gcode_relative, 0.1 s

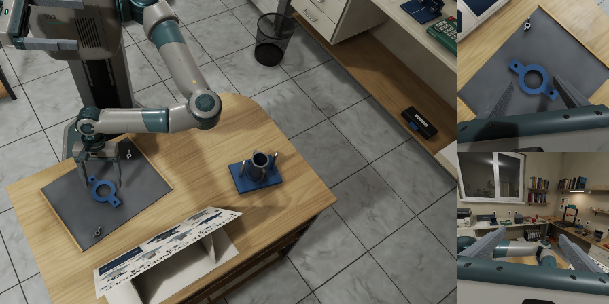R 367 70 1361, 6 100 -7, 100 -6 -6, 128. L 559 46 853, 32 -2 -95, -10 -100 -1, 96. Base. Camera 1174 267 2052, -50 16 -85, 15 98 10

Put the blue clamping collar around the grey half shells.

T2 G91 G1 X2.3 Y-0.4 Z-6.9
